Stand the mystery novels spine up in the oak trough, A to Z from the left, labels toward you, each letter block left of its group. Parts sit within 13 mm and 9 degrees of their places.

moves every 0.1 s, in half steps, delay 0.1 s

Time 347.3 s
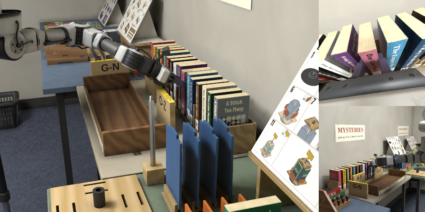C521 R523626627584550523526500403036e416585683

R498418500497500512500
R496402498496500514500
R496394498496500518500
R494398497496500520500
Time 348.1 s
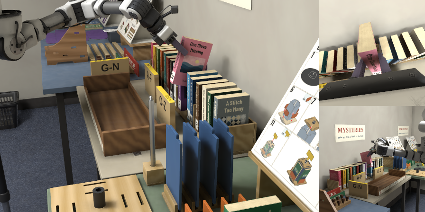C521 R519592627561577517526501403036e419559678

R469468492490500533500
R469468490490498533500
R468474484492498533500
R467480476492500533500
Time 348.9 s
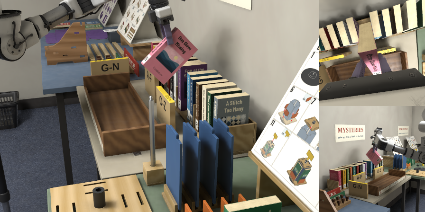C521 R504584615515599505526501403036e429552666

R458526416492500535500e534486456
R458526412490498533500e536500456
R458528412490498533500e540512453
R458530414492500535500e534502450
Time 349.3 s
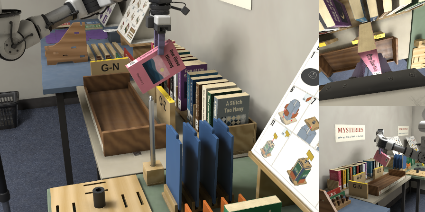C521 R495590597489599497527500404036e437552657

R458532412490500535500e534506450
R460538414490500533500
R466558429488500529500
R472578446489500525500
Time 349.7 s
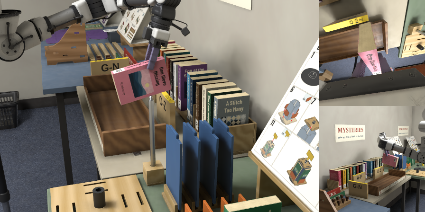C521 R486598578465593491526500403036e445557647

R482588464490500517500
R489588476491502511500
R494570487493500507500
R495546493495500505500
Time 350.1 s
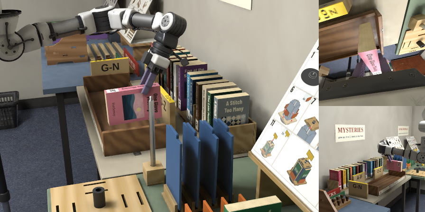C521 R483617571455588484526496404036e447570646

R496522498
hold
hold
hold
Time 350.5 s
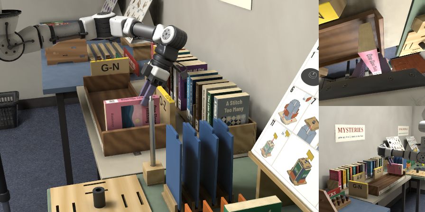C521 R482622571453587483526495404036e447572646

R503518488500500502500
R505538478500500504500
R503544476
R504536482
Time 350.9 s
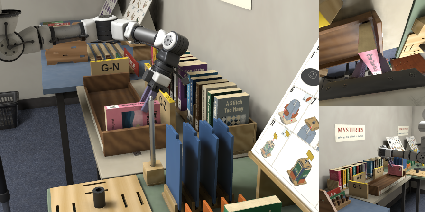C521 R483629567452586483526496404036e449575643

R503526488
R501522494500498500510
R499512496498500500505
R500504498498500500500
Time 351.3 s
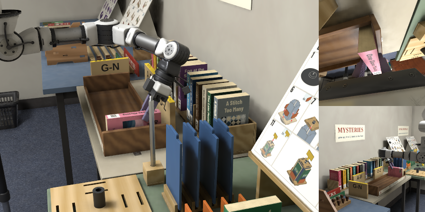C521 R483633566453587484526496404045e450577642

hold
hold
hold
R500478502
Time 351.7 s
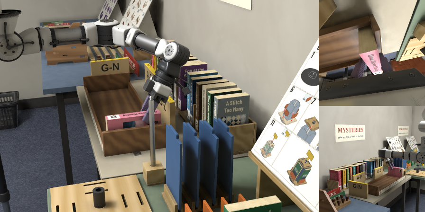C521 R483633566452586483526496404041e450578642

R499456506500500500496
R500448520503500494500
R499458540503500488500
R499474570506498481500
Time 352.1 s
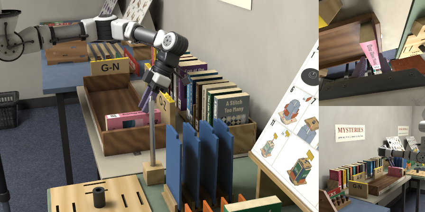C521 R483624570456589484526496404037e448572646

R500492599509498473500
R500500613510498467500
R500500615510500465500
R500500613510500465500
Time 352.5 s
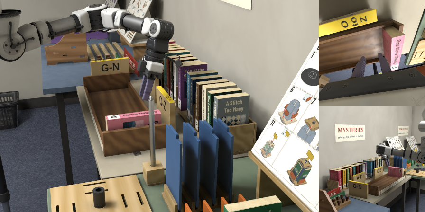C521 R483623593478597490527496404037e435565665

R500498613510498467500e418484579
R502498613512498467500
R502496613512500465500
R500496613510500465500
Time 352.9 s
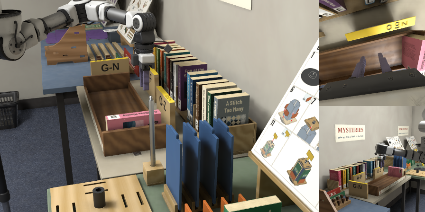C521 R484623617504600498526497404037e416561681

R500496615510498467500
R502496615510498467500
R502494613512500465500
R500494613512500465500
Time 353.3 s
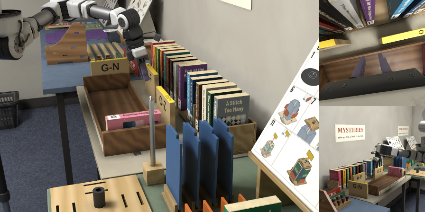C521 R484622642529596506526498404037e394561691

R500492613510500465500
R500492613510498465500
R500492613510498465500
R500492613510500465500
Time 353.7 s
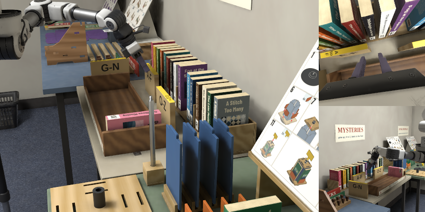C521 R484620666552584513527499404037e372566697

R500492613510500465500
R500490613510500465500
R500490613512500465500
R498488613512498467500
